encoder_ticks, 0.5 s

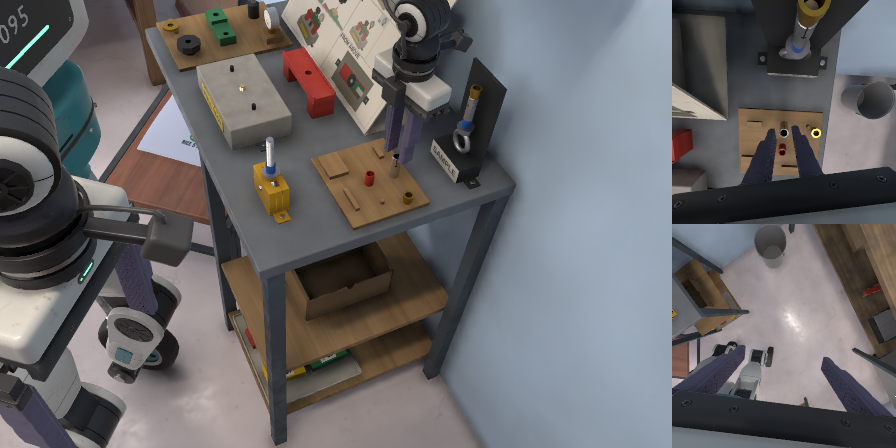R joints -15 137 27 112 -46 79 -144, 377 -285 333, 0 0 -100, 0 -100 0, 128. L joints 98 44 -120 77 -78 68 81, 540 324 73, 0 0 -100, 79 -61 0, 27. Torso joints 372. Base. Camera 599 -476 831, -12 62 -77, 96 26 6
1880,3607,2360,3325,1527,2943,404,128,3166,2545,681,2920,1164,2818,2969,27,372,0,0,2048

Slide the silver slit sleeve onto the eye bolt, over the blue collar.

1880,3607,2360,3325,1527,2943,404,128,3143,2540,678,2913,1155,2796,2972,27,372,0,0,2048
